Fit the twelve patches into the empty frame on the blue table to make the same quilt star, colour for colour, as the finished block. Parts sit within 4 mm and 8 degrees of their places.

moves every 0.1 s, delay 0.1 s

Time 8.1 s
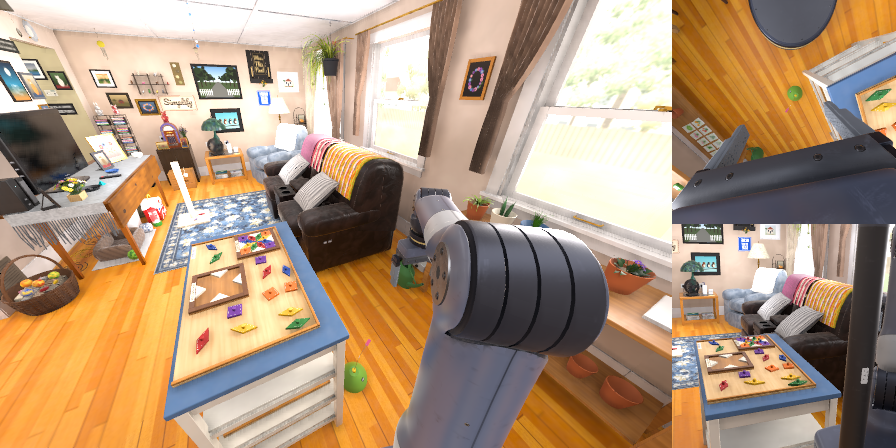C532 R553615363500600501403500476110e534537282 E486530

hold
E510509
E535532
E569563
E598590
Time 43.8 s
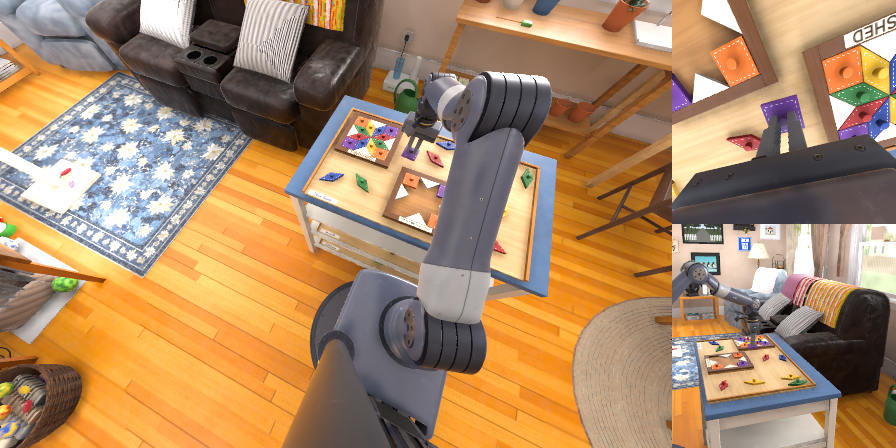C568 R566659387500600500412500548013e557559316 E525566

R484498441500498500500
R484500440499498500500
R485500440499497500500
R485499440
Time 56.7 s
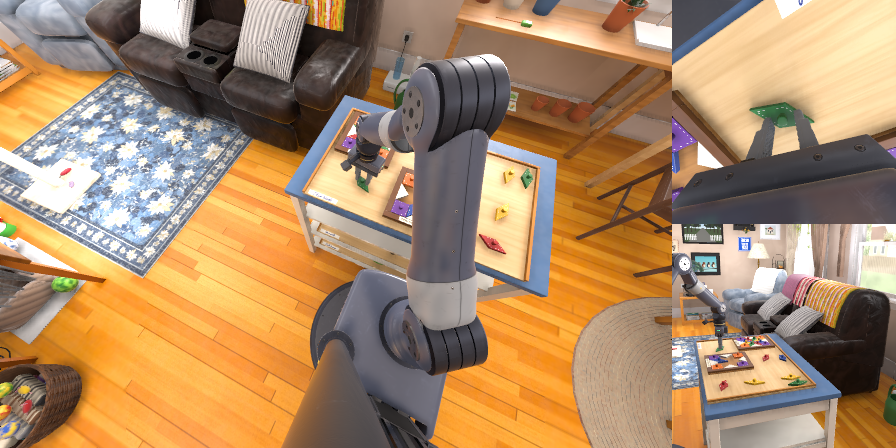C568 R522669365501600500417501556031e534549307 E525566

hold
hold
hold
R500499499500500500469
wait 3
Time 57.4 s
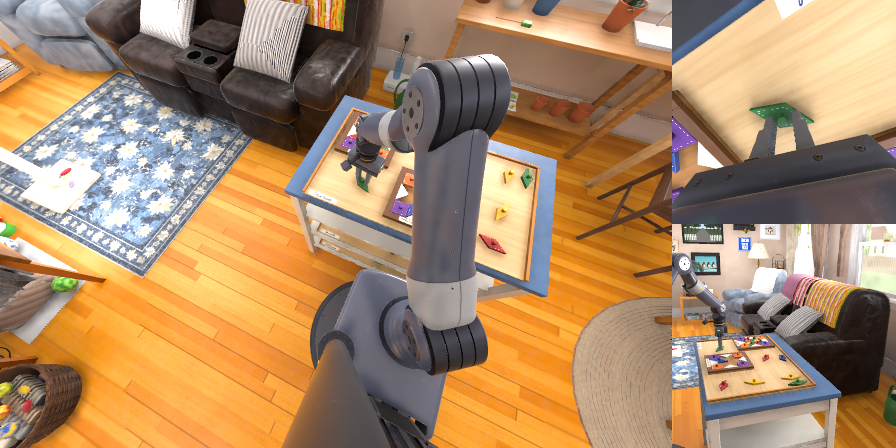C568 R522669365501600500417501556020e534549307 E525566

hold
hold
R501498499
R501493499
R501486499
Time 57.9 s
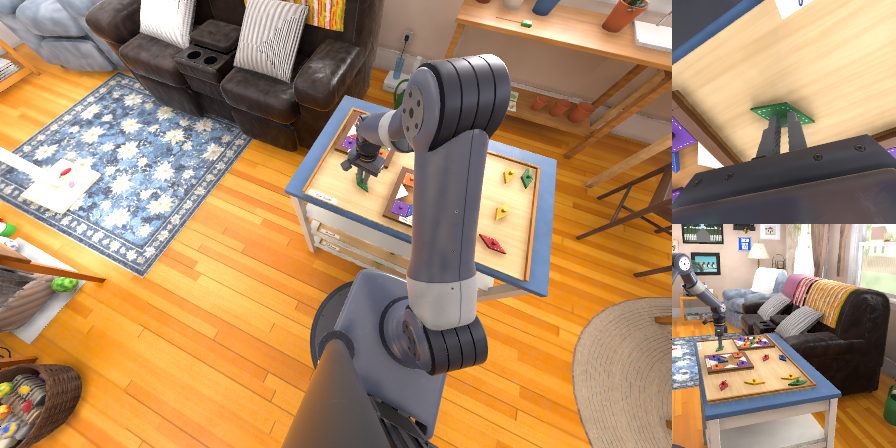C568 R522669365501600500417501556013e534549307 E525566

R506480498500498501500
R513477496500496500500
R526482493500495500500
R537490490500494500500
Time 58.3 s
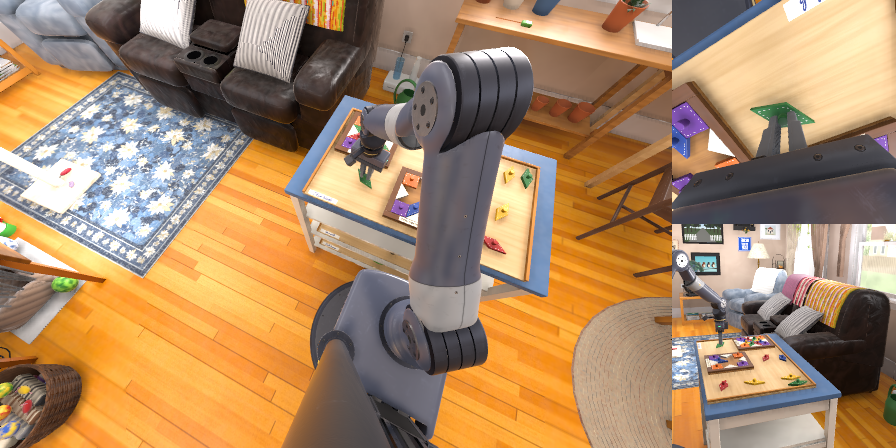C568 R525661364500600500416500553013e536544302 E525566

R545496488500493500500
R549498486500492500500
R551499486500492500500
R551499487500492500500
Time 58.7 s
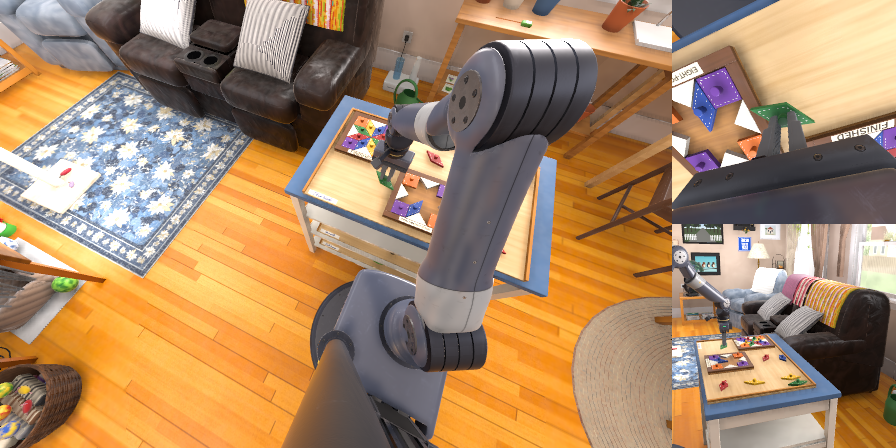C568 R543658360500600500410500544013e545540299 E525566

R543501488500493500500
R534503490500493499500
R522505494500494499500
R514505496
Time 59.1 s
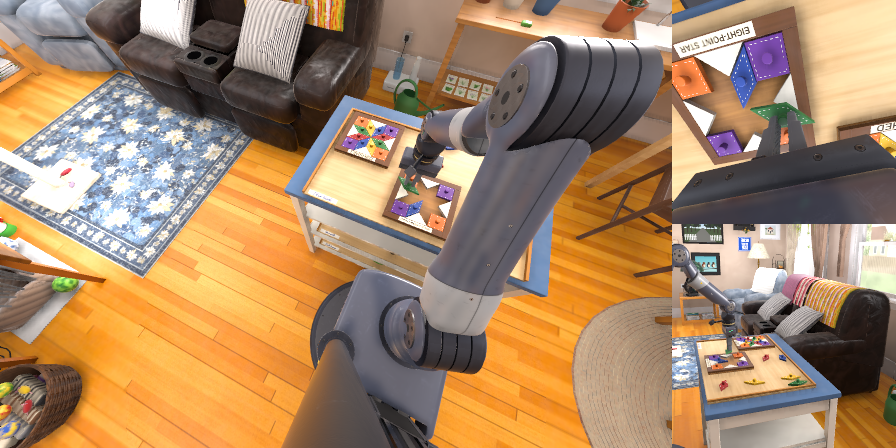C568 R562659356500600500406500534013e554539297 E525566

R507503498500499500500
hold
R500500499
hold
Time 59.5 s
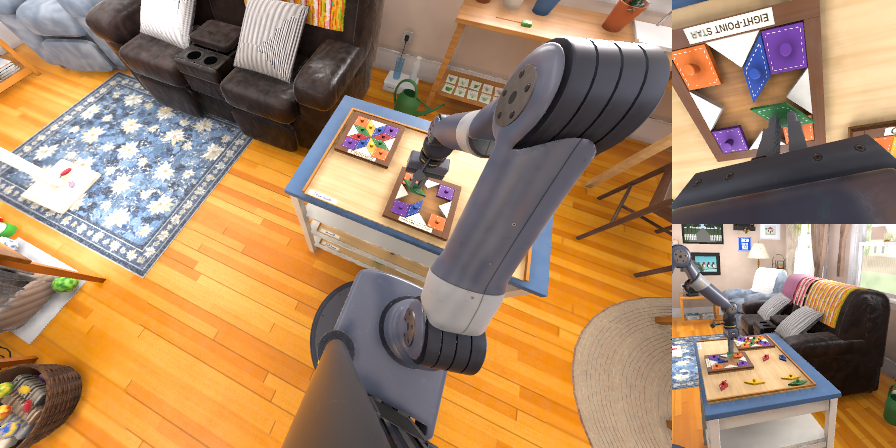C568 R566661355500600500405500531013e556540297 E525566

hold
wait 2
R500504499500499500500
R500510499
R500511499
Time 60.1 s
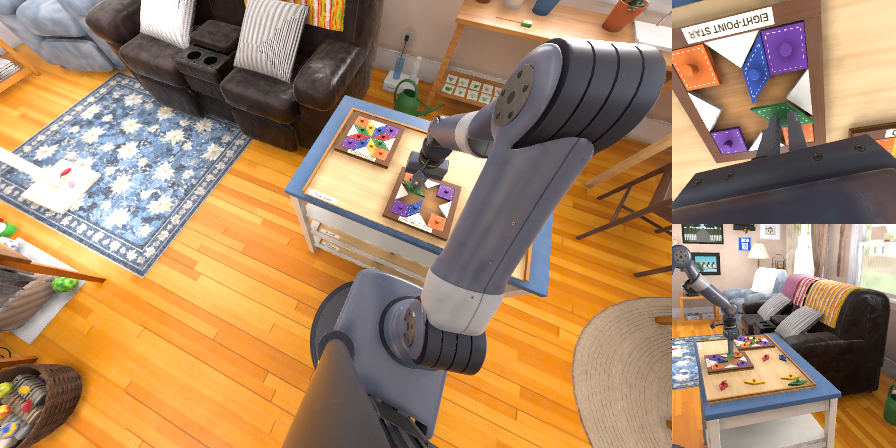C568 R566662355500600500405500530013e556540298 E525566

R500510499
R500508499
R500505499
R500502499
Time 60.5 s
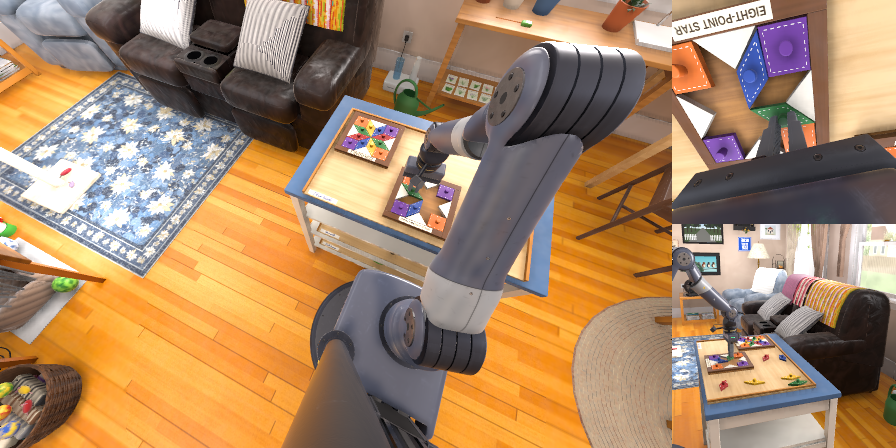C568 R566667355500600500405500530013e557542300 E525566

hold
hold
R501500499500500500518
hold
hold
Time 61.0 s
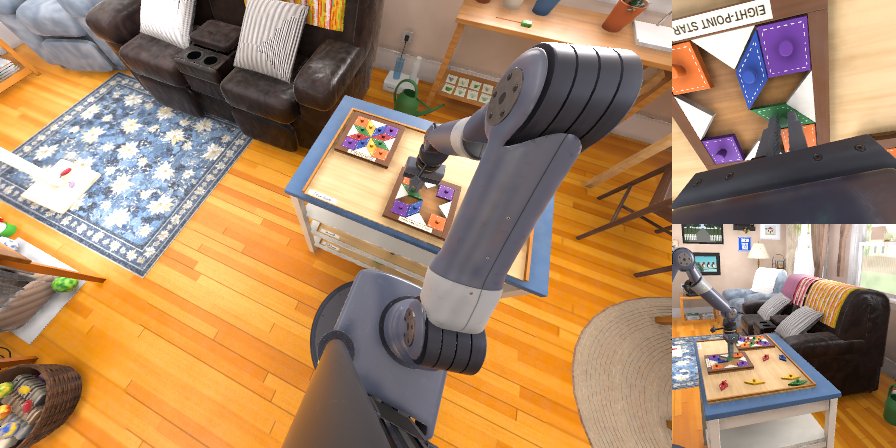C568 R566667354500600500405500530018e557543301 E525566

hold
R500495499
R500487499
R503483502501501500500
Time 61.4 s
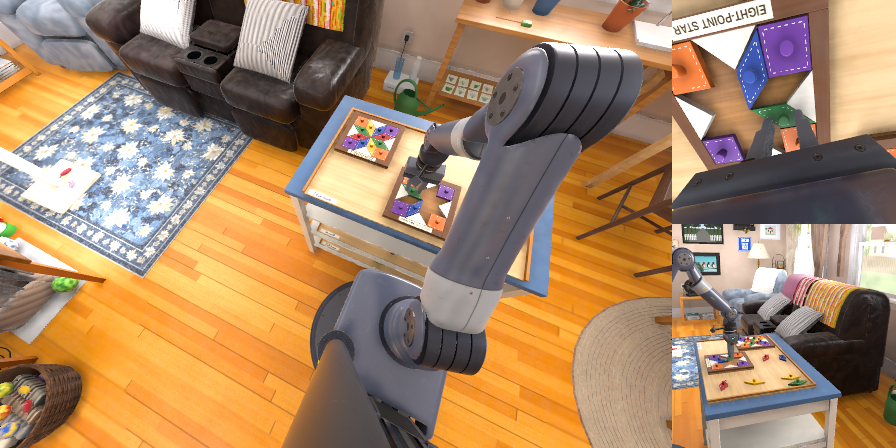C568 R566667354500600500405500530031e557542300 E525566

R507486508501504500500
R515491518501508499500
R524496530502512499500
R533499540503514499500
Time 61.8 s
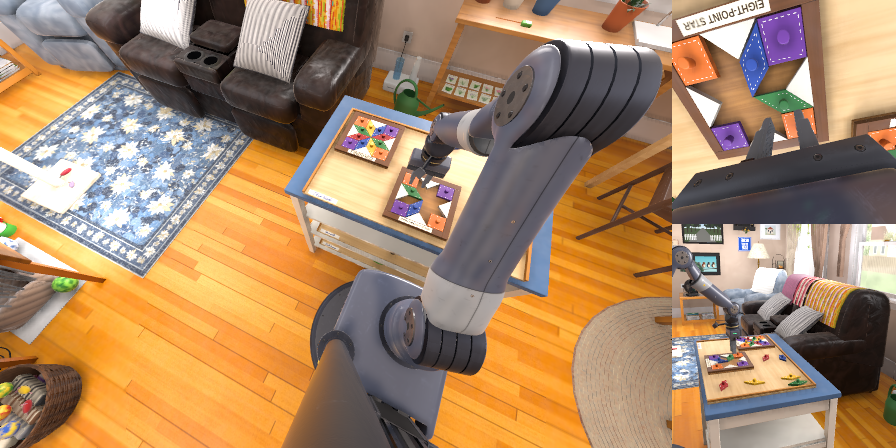C568 R569661359501600501407500536031e558541299 E525566

R539500547503515498500
R541499549503514498500
R541499550503514498500
R542499551503515498500
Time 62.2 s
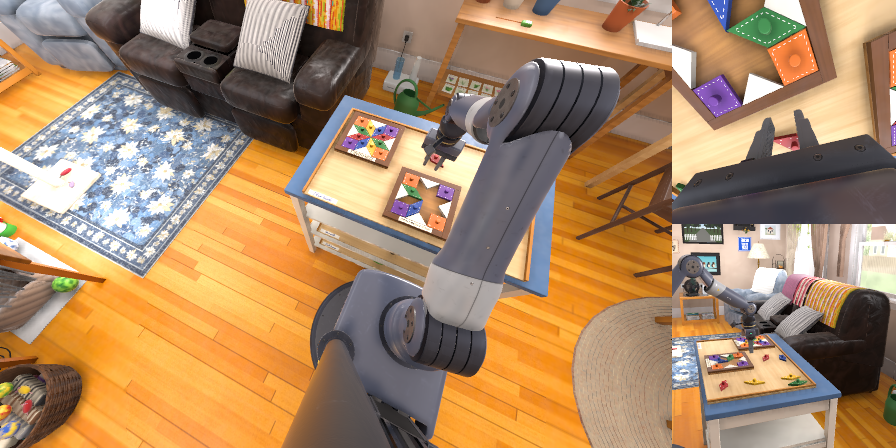C568 R584661378503600504416500555031e564552309 E525566

R541500551504515497500
R537502545504514497500
R531507537503514497500
R523509528502513497500
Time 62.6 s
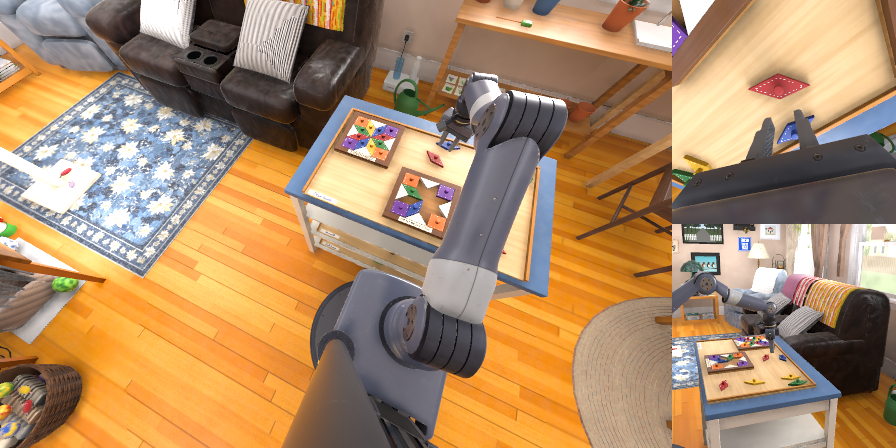C568 R601661399508599507430500572031e572570320 E525566

R514508517502508498500
R508509509502504499500
R503512503
R500512500
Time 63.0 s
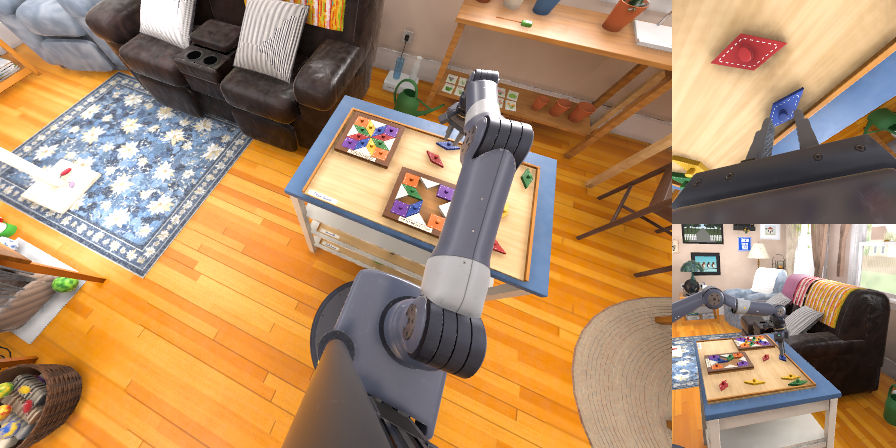C568 R608665408511599508441500581031e575585325 E525566

hold
hold
hold
hold
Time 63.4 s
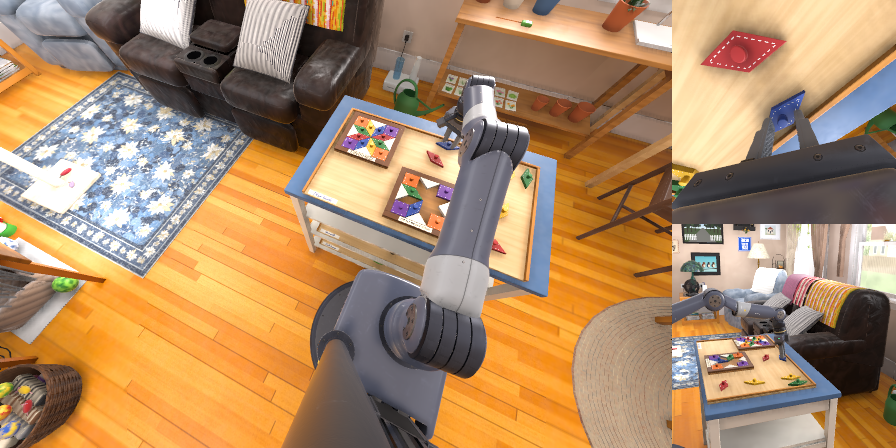C568 R608669408511599508441500581031e575587326 E525566

hold
R500499499500501500469
hold
R500499499500500500500
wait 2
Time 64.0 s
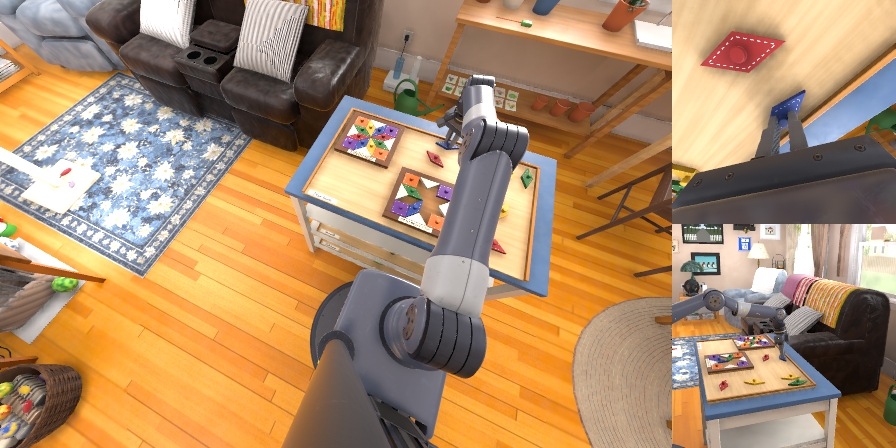C568 R608669408511599508441500581014e575587326 E525566

hold
R500496499
R500489499
R499482496500497500500
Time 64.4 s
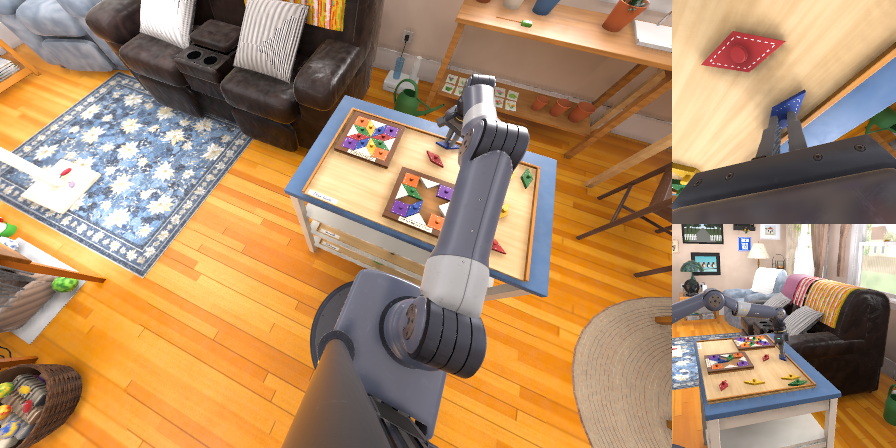C568 R608668408511599508441500581013e575587325 E525566

R496477490500492500500
R491478480500486500500
R485485468500481500500
R480493457500477500500
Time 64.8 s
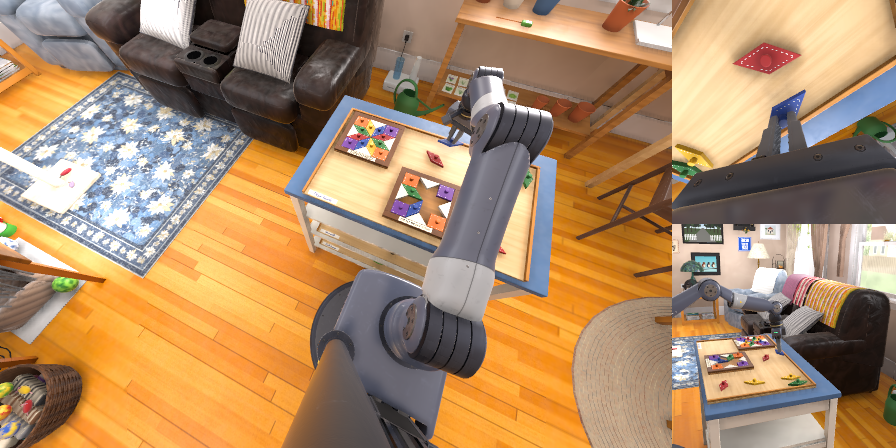C568 R605659402510599510430500571013e574575321 E525566

R476497450500475501500
R474499446499476501500
R474500446499476500500
R473501447499475500500
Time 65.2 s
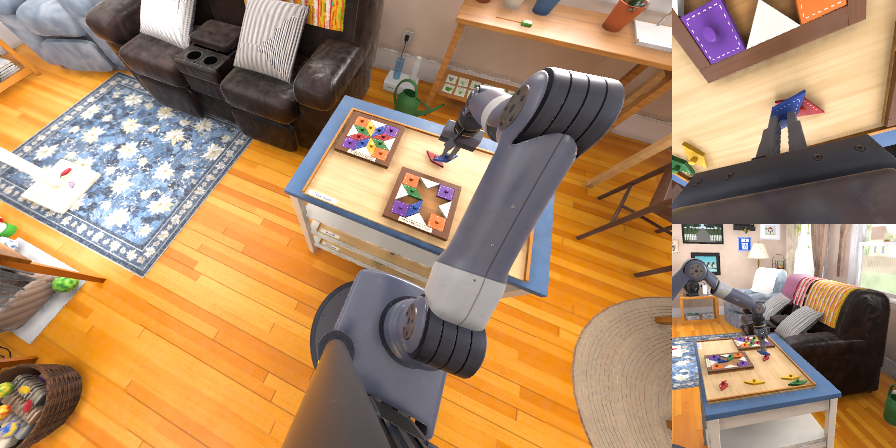C568 R596658381506599513409500541013e570554309 E525566

R474501447499476501500
R476501450499476501500
R481502459499476500500
R486505471499479500500
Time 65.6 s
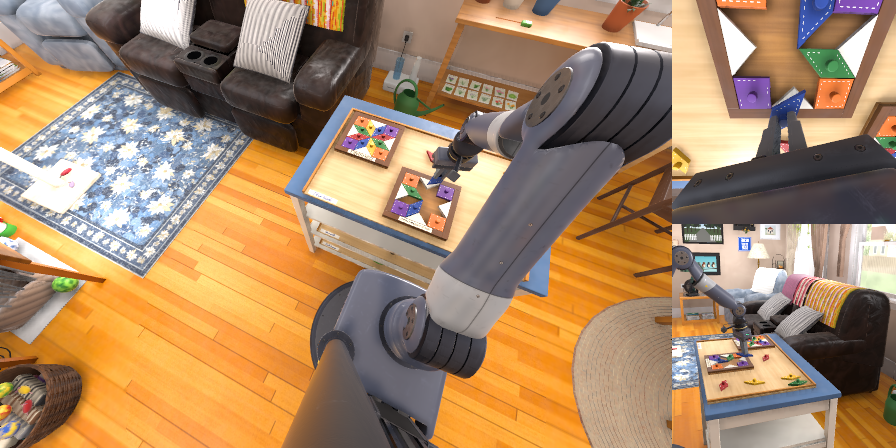C568 R585659361501599514400500506013e565541296 E525566

R491506481499485501500
R496505490500492501500
R499502496500497500500
hold
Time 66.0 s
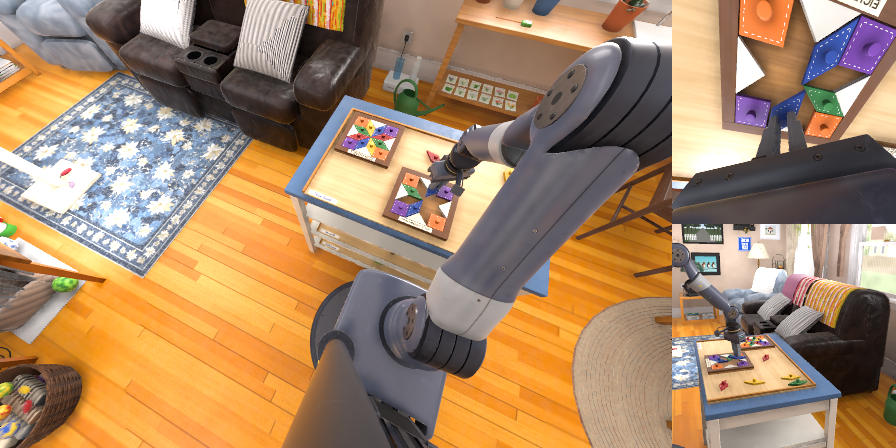C568 R582661354498599514401500487013e565538293 E525566

hold
R500500499
hold
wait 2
R501505500
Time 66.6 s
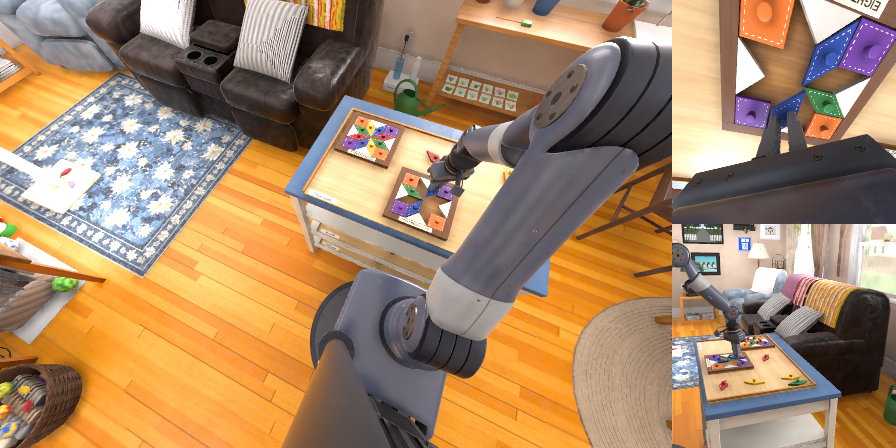C568 R582661354498599514401500487013e565538293 E525566

R501510499500501500500
R501512499
R500510499
R500508500
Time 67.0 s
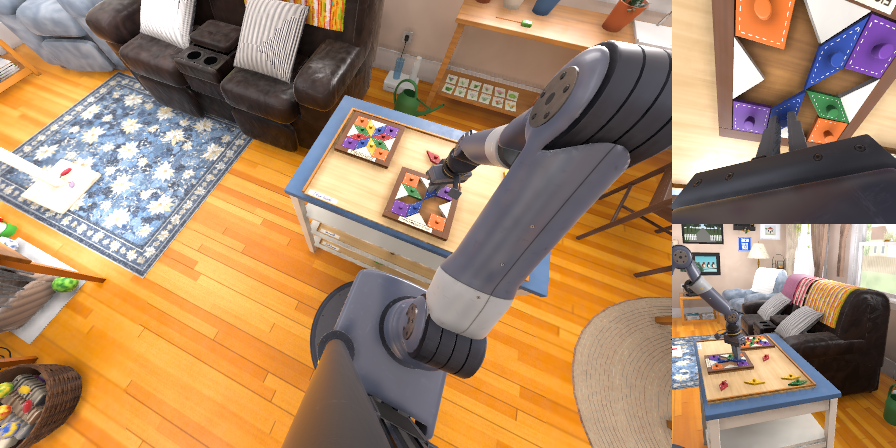C568 R582665354499599513401500488013e565540295 E525566

R501505501
R501502501
hold
hold
R501502500501500500518
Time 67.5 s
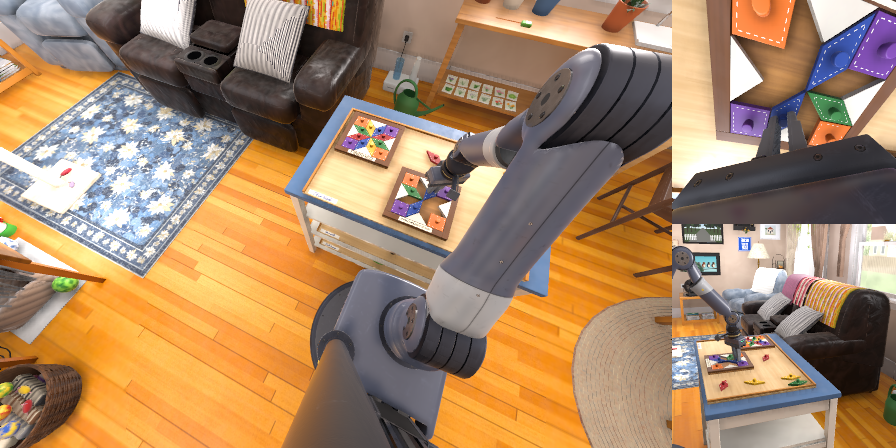C567 R582667354498599513401500488013e566541297 E525566

hold
R501502500500500500500
R500500500
hold
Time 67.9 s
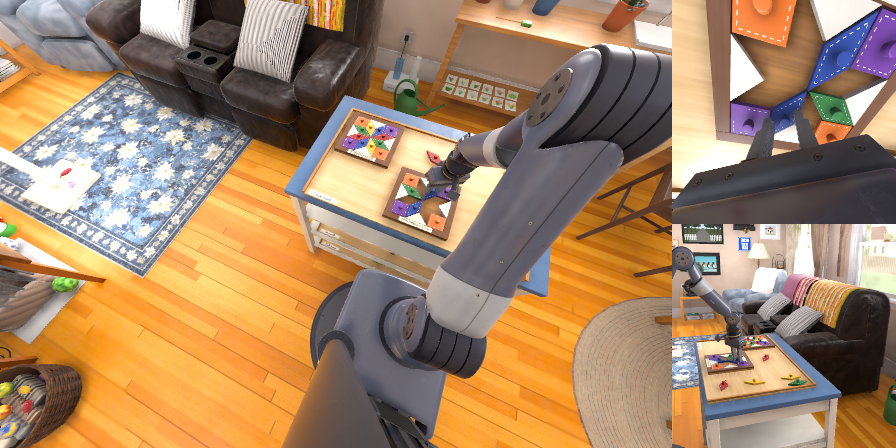C568 R583667354498599514401500488031e566541297 E525566

hold
R500496499
R500488499
R504483500500504500500
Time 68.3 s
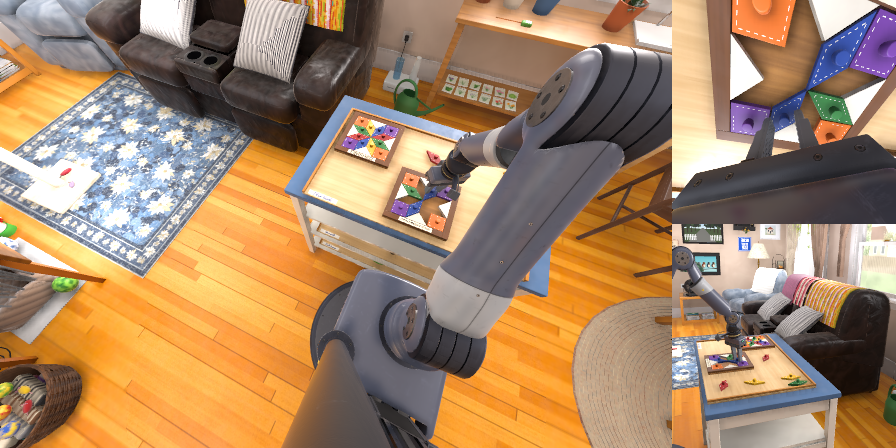C568 R582666354498599514401500488031e566541297 E525566

R510484502500510500500
R521490505499517500500
R536495509499524500500
R548499512499529500500
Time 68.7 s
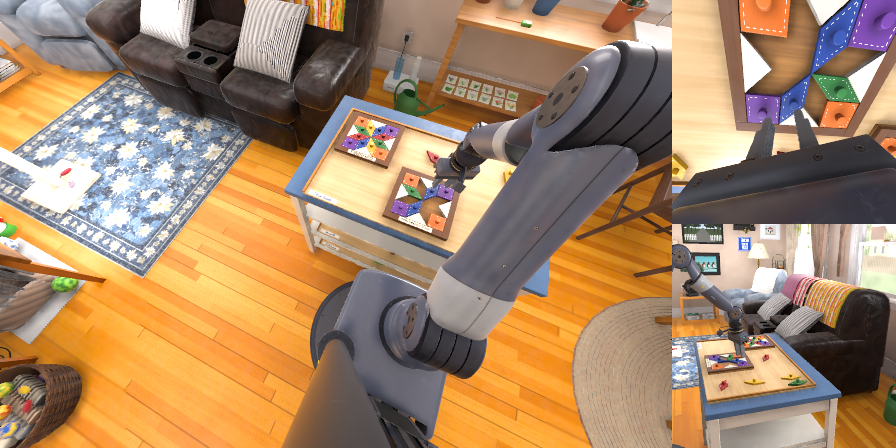C568 R589661356501599513400500507031e567539294 E525566

R555500513499531500500
R557499514499531500500
R560499515499531500500
R558500515499530500500
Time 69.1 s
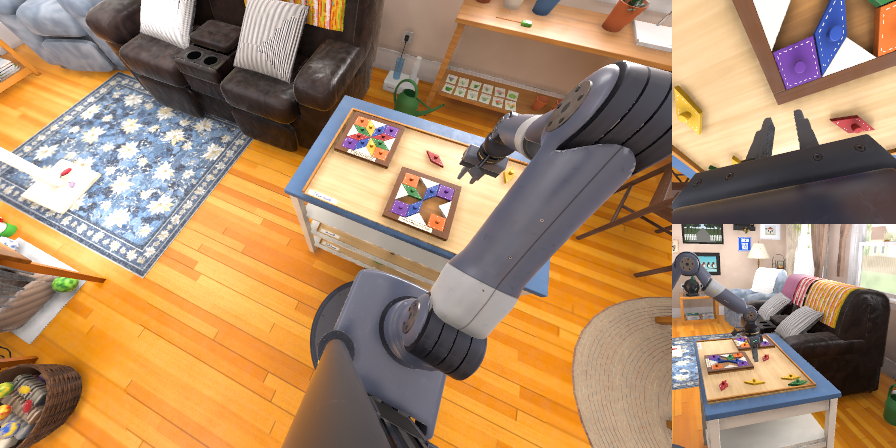C568 R613660362505599509414500551031e576546298 E525566

R558500514499531500500
R559499514499531500500
R559499515500530500500
R554502514500531500500
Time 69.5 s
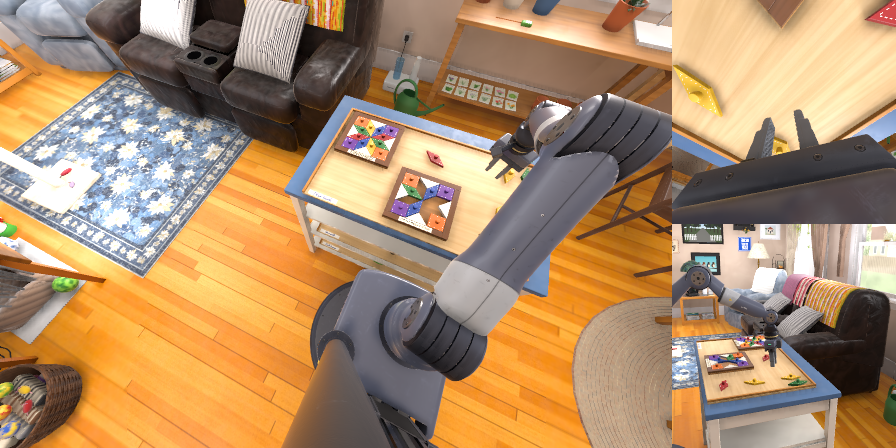C568 R638661369507600504445500584031e589559304 E525566

R545507511500531501500
R533509508500526500500
R521508506501518500500
R510508504501510500500
